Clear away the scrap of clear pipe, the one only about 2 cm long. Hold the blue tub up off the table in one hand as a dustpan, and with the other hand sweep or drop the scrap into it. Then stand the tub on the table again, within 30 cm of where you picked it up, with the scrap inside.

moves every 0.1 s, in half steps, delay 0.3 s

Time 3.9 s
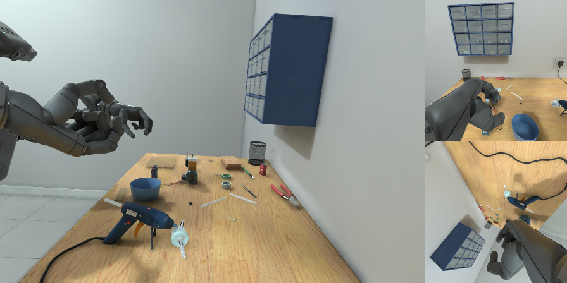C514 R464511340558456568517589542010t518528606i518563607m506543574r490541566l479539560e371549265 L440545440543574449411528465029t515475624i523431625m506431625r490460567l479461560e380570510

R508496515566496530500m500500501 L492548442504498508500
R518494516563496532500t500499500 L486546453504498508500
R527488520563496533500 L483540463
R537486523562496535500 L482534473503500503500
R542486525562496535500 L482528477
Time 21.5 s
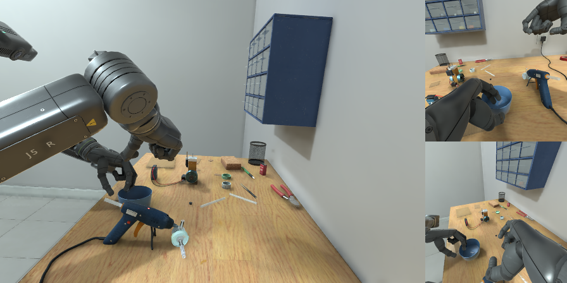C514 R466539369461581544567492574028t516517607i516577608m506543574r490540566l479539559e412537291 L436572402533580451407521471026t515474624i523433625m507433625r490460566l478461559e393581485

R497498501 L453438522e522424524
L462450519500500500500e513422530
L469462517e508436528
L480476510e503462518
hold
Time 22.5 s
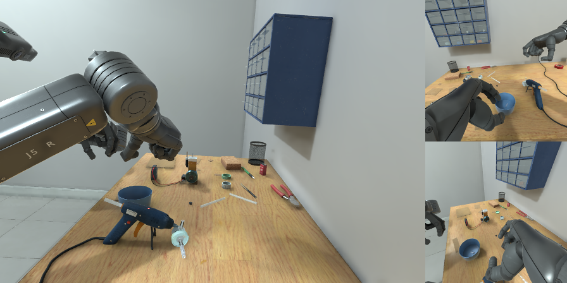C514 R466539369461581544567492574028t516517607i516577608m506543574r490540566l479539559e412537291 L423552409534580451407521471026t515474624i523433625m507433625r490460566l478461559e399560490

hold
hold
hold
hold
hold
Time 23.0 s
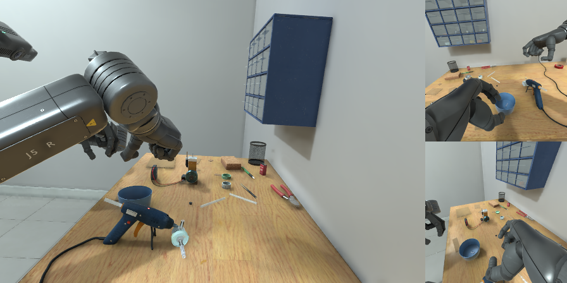C514 R466539369461581544567492574028t516517607i516577608m506543574r490540566l479539559e412537291 L423552409533580451407521471026t515474624i523433625m507433625r490460566l478461559e399560490

hold
hold
hold
hold
hold
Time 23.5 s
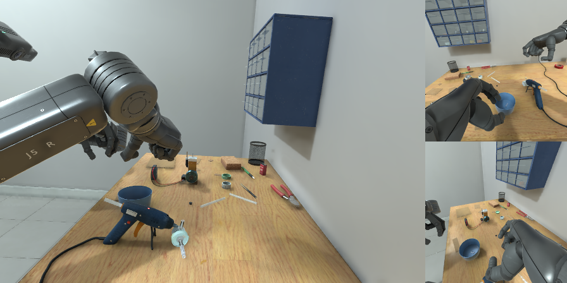C514 R466539369461581544567492574028t516517607i516577608m506543574r490540566l479539559e412537291 L423552409533580451407521471026t515474624i523433625m507433625r490460566l478461559e399560490

done
